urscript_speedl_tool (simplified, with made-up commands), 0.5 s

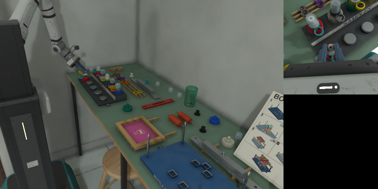R -370 556 1428, 68 73 -1, 0 -1 -100, 18. Base. Camera 631, 2 45 89, 100 -3 0

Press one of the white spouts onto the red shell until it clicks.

speedl(in_tool([-0.027, -0.001, 0.029, 0.00, 0.00, 0.00]), a=5)
rq_move(234)
set_base([0.000, 0.000, 0.000])
